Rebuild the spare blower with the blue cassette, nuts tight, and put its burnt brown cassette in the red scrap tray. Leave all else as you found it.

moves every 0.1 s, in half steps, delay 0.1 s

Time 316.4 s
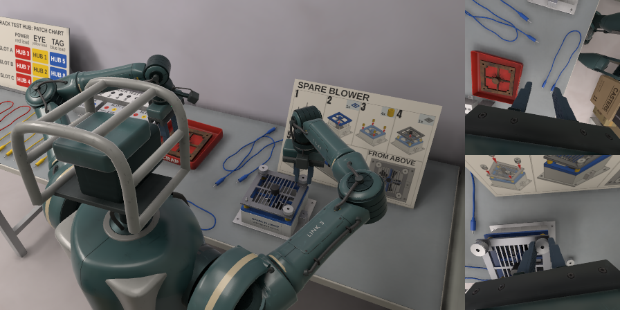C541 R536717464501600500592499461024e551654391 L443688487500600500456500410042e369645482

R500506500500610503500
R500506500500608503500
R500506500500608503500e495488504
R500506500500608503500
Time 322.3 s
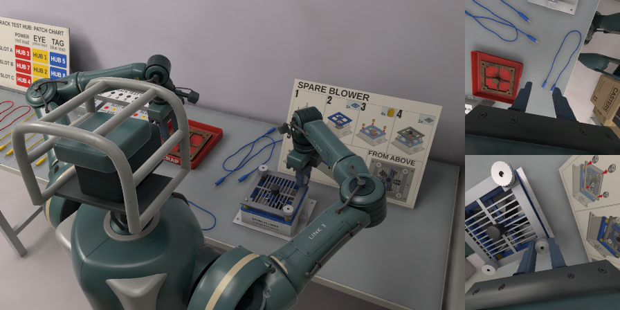C541 R536717464500600500577500564025e552657391 L443688487500600500456500410042e369645482

R500500500500604503500
R500500500500602503500
R500500500498602501500
R501500502498604501500
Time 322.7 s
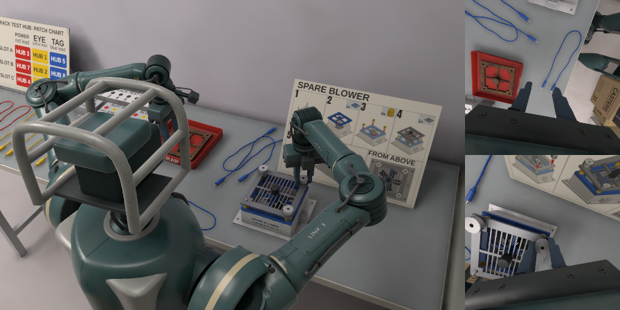C541 R536717464500600500600500500025e552656391 L443688487500600500456500410042e369645482

R501500502500602503500
R501500502501602502500e497484500
R501500502501602502500
R501500502498604501500
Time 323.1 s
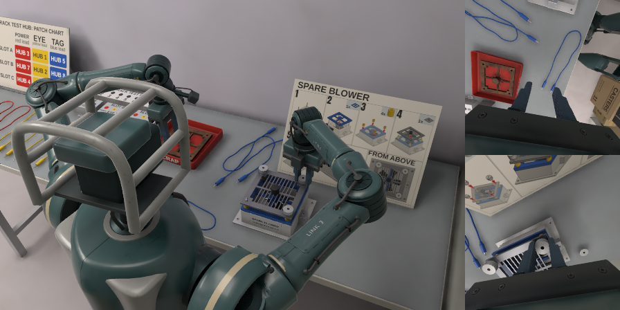C541 R535717464500600500564500423025e551653391 L443688487500600500456500410042e369645482

R501500502498604501500
R501500502501604502500
R500502500500602500500
R500502500500602500500
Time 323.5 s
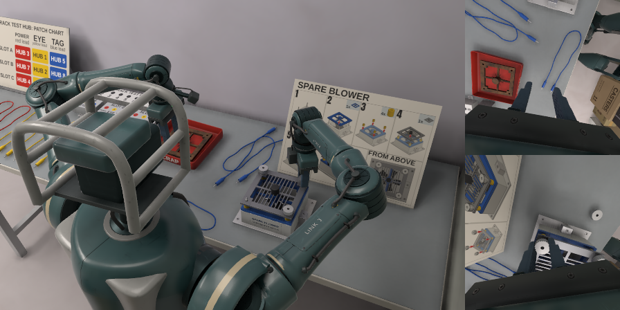C541 R535717464500600500490500400025e550651392 L443688487500600500456500410042e369645482

R500502500498602501500
R500502500500596503511
R500502500500562503500
R502500499500518500500
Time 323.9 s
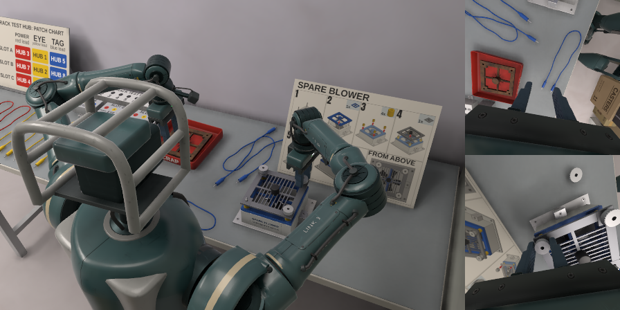C541 R535718464500600500432500427036e550650392 L443688487500600500456500410042e369645482

R500498500499464498500
R500500500500420500500
R500502500500400500500
R500500500502398499500
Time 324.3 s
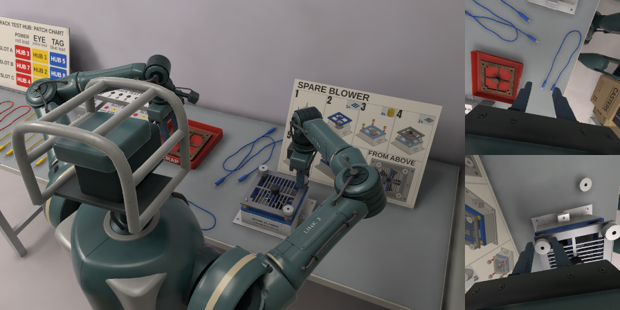C541 R536718464500600500474500403036e550652392 L443688487500600500456500410042e369645482

R500498500502396499500
R500500500500398500500
R500500500502398499500e502502499
R500500500502396499500
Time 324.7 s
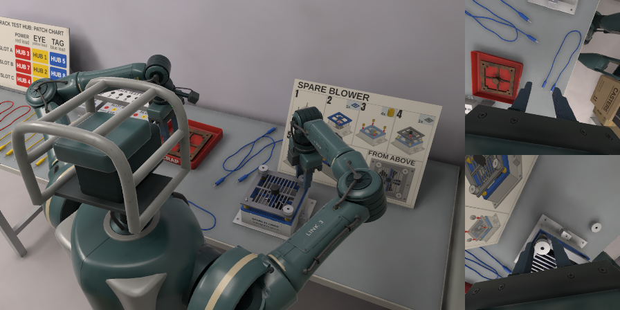C541 R536718464500600500541500409036e551654391 L443688487500600500456500410042e369645482

R500500500502398499500
R500500500502398499500
R500500500500398497500
R500500500499398498500
